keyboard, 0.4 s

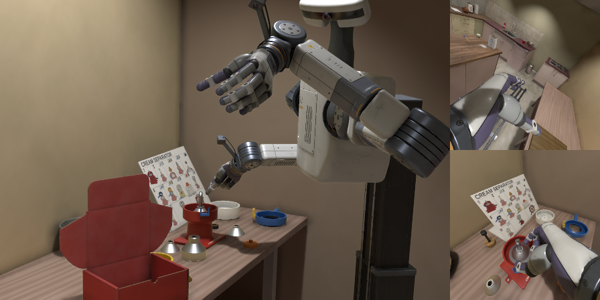R -36 525 2148, -63 77 5, 8 1 100, 28, tips 15 17 124, 15 77 125, 6 43 74, -10 40 66, -21 39 59. L -18 97 1116, -84 46 -29, -33 -1 94, 96, tips 15 12 123, 21 -106 124, 4 -106 125, -13 -107 122, -28 -104 102. Base. Camera 723, 1 18 98, 100 -3 0

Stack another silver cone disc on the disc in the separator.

R> a26 r1 s72 l1
